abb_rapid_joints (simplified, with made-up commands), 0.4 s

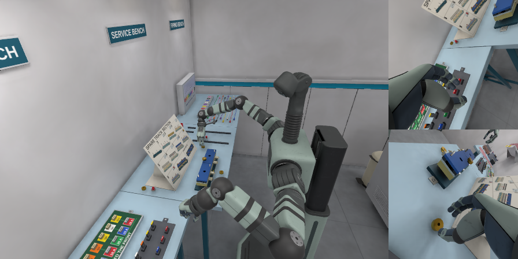R joints 120 37 14 62 -13 -71 -102, 549 -325 44, 0 0 -100, -2 100 0, 36, tips 12 15 104, 20 64 105, 5 64 105, -9 34 55. L joints 146 84 63 112 78 -14 -83, 429 373 152, 0 0 -100, -90 43 0, 24, tips 13 -21 104, 19 -57 105, 5 -57 105, -8 -34 55. Torso joints 672. Base. Camera 234 893 842, 26 -84 -48, -96 -26 -6
T_ROB_R: MoveAbsJ [119.7,36.6,13.6,62.1,-12.7,-70.8,-102.0], v10, fine, tool0;
T_ROB_R: g_MoveTo 35.5;
T_ROB_R: Set_thumb [12.1,15.5,104.3];
T_ROB_R: Set_index [20.1,63.5,105.2];
T_ROB_R: Set_middle [5.1,63.7,104.9];
T_ROB_R: Set_ring [-8.6,33.8,55.1];
T_ROB_L: MoveAbsJ [146.2,84.2,63.3,111.7,77.8,-13.5,-82.9], v10, fine, tool0;
T_ROB_L: g_MoveTo 23.6;
T_ROB_L: Set_thumb [12.6,-21.1,104.1];
T_ROB_L: Set_index [19.5,-57.3,105.0];
T_ROB_L: Set_middle [4.7,-57.3,105.0];
T_ROB_L: Set_ring [-8.1,-34.0,55.1];
Set_torso [671.8];
Set_base [0.0,0.0,0.0];

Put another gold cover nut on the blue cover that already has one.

T_ROB_R: MoveAbsJ [116.0,36.0,14.5,58.0,-14.4,-74.0,-104.2], v50, fine, tool0;
T_ROB_R: g_MoveTo 35.7;
T_ROB_R: Set_thumb [12.2,15.9,104.2];
T_ROB_R: Set_index [20.1,63.6,105.2];
T_ROB_R: Set_middle [5.1,63.7,104.8];
T_ROB_R: Set_ring [-8.6,33.7,54.7];
T_ROB_L: g_MoveTo 23.9;
T_ROB_L: Set_thumb [12.5,-21.1,104.1];
T_ROB_L: Set_index [19.4,-57.3,105.0];
T_ROB_L: Set_middle [4.7,-57.3,104.4];
T_ROB_L: Set_ring [-8.1,-33.9,54.6];
